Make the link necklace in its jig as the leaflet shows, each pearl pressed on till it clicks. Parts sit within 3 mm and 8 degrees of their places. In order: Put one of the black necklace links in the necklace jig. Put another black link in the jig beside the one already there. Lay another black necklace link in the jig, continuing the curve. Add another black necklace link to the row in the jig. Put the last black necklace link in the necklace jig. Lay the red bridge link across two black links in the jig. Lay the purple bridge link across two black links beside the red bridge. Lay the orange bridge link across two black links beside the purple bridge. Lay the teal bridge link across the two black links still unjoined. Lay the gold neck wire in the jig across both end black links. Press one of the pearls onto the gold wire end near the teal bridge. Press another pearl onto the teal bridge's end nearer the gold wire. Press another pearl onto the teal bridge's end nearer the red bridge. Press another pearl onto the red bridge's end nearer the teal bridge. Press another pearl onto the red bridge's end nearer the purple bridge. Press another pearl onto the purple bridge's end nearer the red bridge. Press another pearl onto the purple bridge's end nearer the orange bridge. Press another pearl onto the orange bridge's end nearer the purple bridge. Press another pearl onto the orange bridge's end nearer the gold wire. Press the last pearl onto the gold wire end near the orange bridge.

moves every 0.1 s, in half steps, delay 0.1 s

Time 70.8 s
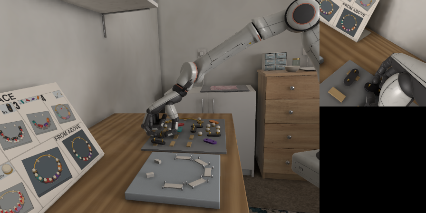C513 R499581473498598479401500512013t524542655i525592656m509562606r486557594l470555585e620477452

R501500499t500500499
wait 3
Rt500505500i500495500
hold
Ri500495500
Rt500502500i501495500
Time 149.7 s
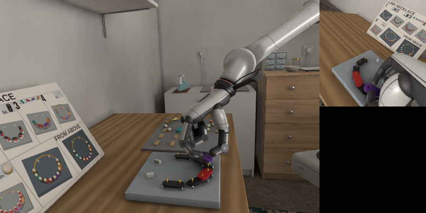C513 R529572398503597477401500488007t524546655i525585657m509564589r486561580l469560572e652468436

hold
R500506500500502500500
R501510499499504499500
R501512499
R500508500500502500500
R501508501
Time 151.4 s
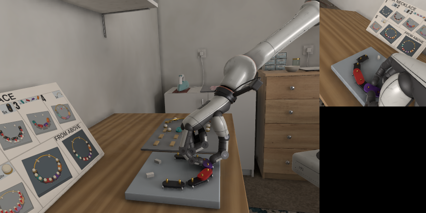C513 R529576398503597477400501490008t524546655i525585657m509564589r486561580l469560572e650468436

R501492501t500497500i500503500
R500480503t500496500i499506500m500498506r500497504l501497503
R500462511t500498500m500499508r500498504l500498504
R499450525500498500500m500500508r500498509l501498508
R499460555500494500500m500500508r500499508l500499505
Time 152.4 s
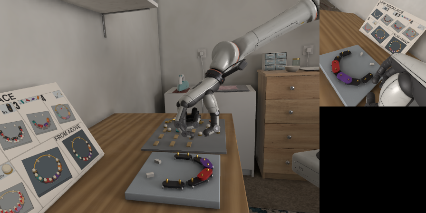C513 R529566426504597477402500482013t524542655i524592657m509562604r486558593l469556582e653468438

R522504641503490497500m500500501
R529506643504488499500l501499502
R536504644503488500500
R542504642503490497500
R551504643503490497500
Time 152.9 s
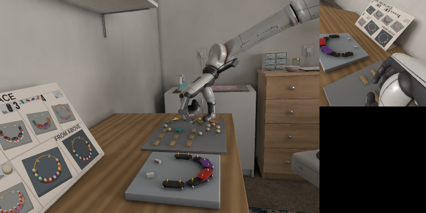C513 R537565464505597478404499472013t524542655i524592657m509561605r486557594l470555585e648468443

R557504635503490497500
R565506628503488497500
R571508623503488497500
R571514612502490496500
R567524599503490494500
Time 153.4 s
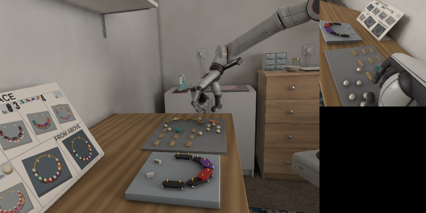C513 R554566499505598480407497463013t524542655i524592657m509561605r486557594l470555585e642471454

R551538570503492494500
R535546544502494496500
R516538518
R506524503
hold
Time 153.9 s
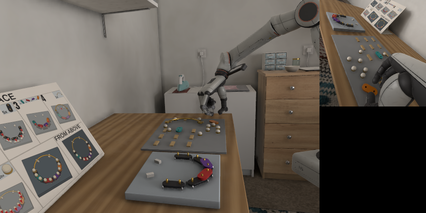C513 R564574513508598480409499459013t524542655i524592657m509561605r486557594l470555585e639474465

hold
hold
hold
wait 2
R502502496
hold
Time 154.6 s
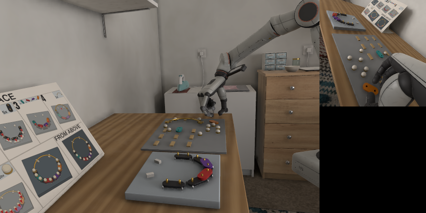C513 R564575513509598481409500458013t524542655i524592657m509561605r486557594l470555585e639474465

R500500497
hold
hold
R497508494
R492514488
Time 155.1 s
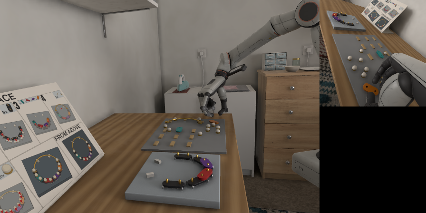C513 R564575513509598481409500458013t524542655i524592657m509561605r486557594l470555585e639474465

R488518484
R488518484500502500500
R492520488
R496520496
R500518500
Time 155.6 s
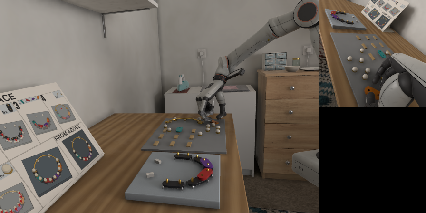C513 R561580509509598480409500459013t524542655i524592657m509561605r486557594l470555585e638474465

R501512499
hold
R501504499
hold
hold
Rt500503500i500497500
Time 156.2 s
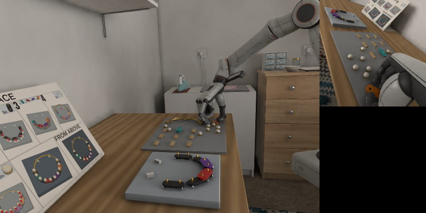C513 R561582509509598480409500459013t524542655i524592657m509561605r486557594l470555585e637475466

Rt500505500i501494500
hold
Rt500503500i501494500
Ri500494500
Rt500499499i500498499
Rt501502497i501497497m500500497r500500497l500501498
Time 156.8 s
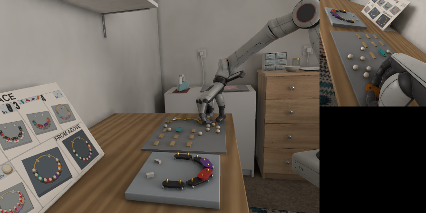C513 R561582509509598480409500459006t524546656i525585658m509561605r486557594l470555585e637475466

Rt501505496i501495496m500499495r500500496l501500496
Rt501506497r500500496l501501496
Rt501508498i501494498m500500495r500500496l501501496
Rm500500495r500500496l501501496
Rm500500496r500501496
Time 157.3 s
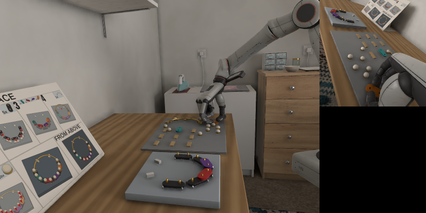C513 R561582509509598480409500459006t525545654i526584656m509561600r486557589l470556580e637475466

Ri501493497m500500496r500501496l500501497
R501500499t500507497m500500496r500501496l500501497
R501492499m500500496r499501496l500501497
R500482497m500501497r499501497l500501497
R495462491500498500500
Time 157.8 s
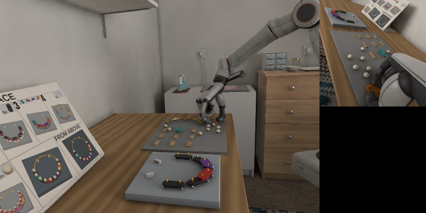C513 R561581509509598480409500459006t524546655i526585657m509561592r486558583l470558575e638474465

R488444476500496500500m500502498r500502498l500501499
R474438448500492500500
R459446418499488499500
R449468395499484499500t501507497m500501499r499502499
R445488385500484500500
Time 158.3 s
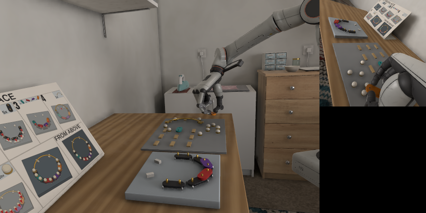C513 R555567499510598481411500454007t524546655i526585657m509563589r486560580l469559573e640472458

R445498379499484501500
R448502376499484501500
R451504374496482501500
R452502369496482501500
R455500372497484503500
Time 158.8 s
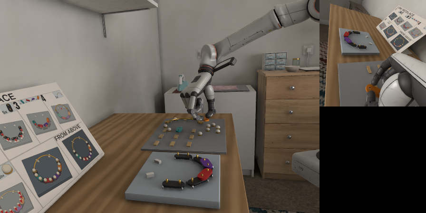C513 R541566467514598483420501440007t524546655i526585657m509564589r485561580l469559572e638471450

R459500374497484503500
R462502374497484503500
R465504374497484503500
R468504377497484503500
R470508383497486503500
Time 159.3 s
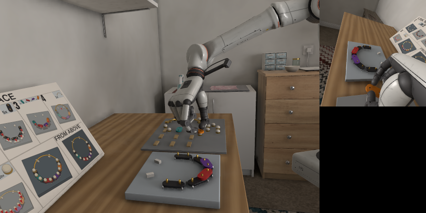C513 R530566433517597485431501428007t524546655i526585657m509564589r485561580l469559572e632472444

R477520404497488503500
R484530430497492503500
R491528461497496503500
R496518484
R499510499
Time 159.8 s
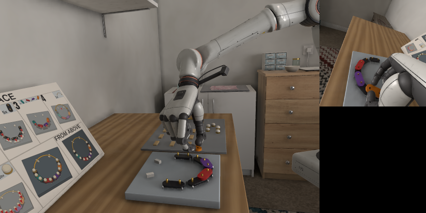C513 R524570410519597487439501421007t524546655i526585657m509564589r485561580l469559572e625474440

hold
hold
hold
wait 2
R503502503
hold
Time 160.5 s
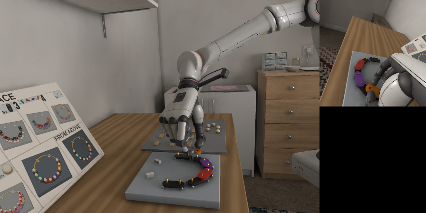C513 R523571410518597486438500421007t524546655i526585657m509564589r485561580l469559572e624474440

hold
hold
R501504499
R502508496
R503510497499498499500
R501508499
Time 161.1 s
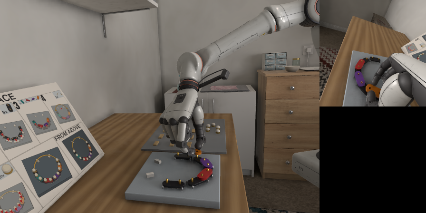C513 R524572410518597486438500421007t524546655i526585657m509564589r485561580l469559572e624474440

R500508500500500500500
R501510501
R503512500
R503512500
R503512500
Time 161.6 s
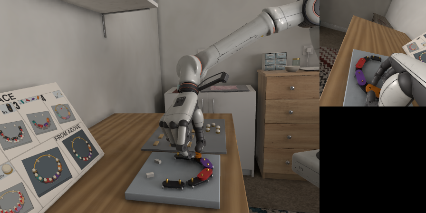C513 R523575410518597486439500421007t524546655i526585657m509564589r485561580l469559572e623475440

R501510501
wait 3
Ri501494498
Rt500503499i500497499
R503500500t500499500i499500500
Ri500501500
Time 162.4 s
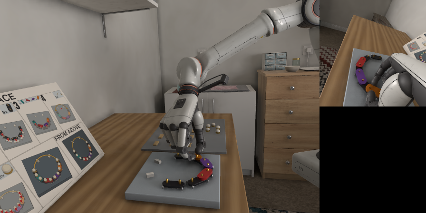C513 R523576410518597486439500421008t525545655i526584657m509564589r485561580l469559572e622475440

R501498501t500498500i500502500
R500490500t500497500i500505500m500499502r500499501l500499501
R501480501t500497500i499506500m500499508r501496504l501497504
R502462511500504500500m500497510r501496506l501496506
R500452530500512500500m500498510r500498508l501498507
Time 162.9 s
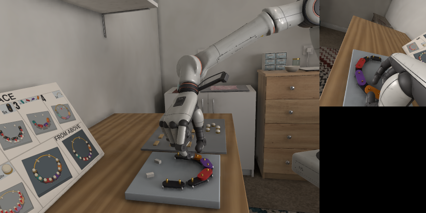C513 R523574410518597486439500421013t524542655i525589657m509563592r486559581l469558574e623475440

R498458565499526501500m500500508
R499480599499538501500r500500503l501500502
R498494624499546501500t500501500m500501503r500500503l501500502
R497500631500550503500r500500503l500500503
R496502637501554504500r500500503
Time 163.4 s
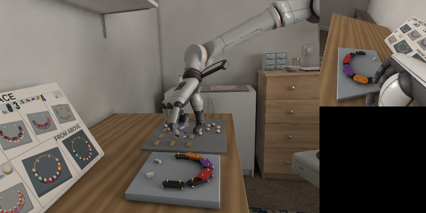C513 R523565429513597480420498440014t524542655i524592657m509562604r486557590l470555581e633471443

R498502639503554503500r500500502l500500502
R498502636503554503500
R497504634503554503500r500500501
R498508630506550503500
R497516623506548503500
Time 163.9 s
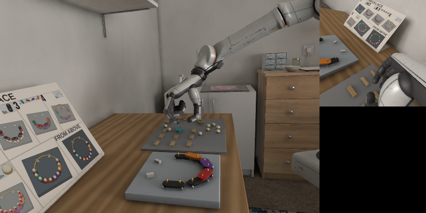C513 R521566465500597476401496486013t524542655i524592657m509562605r486557593l469555585e639470447

R498530592504536502500
R498540557504524502500
R500536527
R501522507504504502500
R500510500
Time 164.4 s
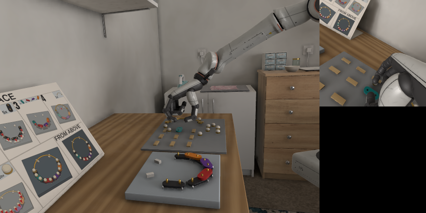C513 R520572487492597478401495515013t524542655i524592657m509562605r486557594l469555585e638471450

hold
hold
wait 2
R501502499
hold
R501502499
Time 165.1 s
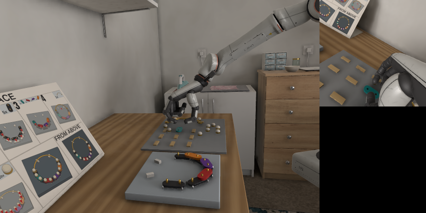C513 R520574487491598480401495515013t524542655i524592657m509562605r486557594l469555585e638471450

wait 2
R496508498
R492514497
R487520495499498499500
R486522497
R492522497
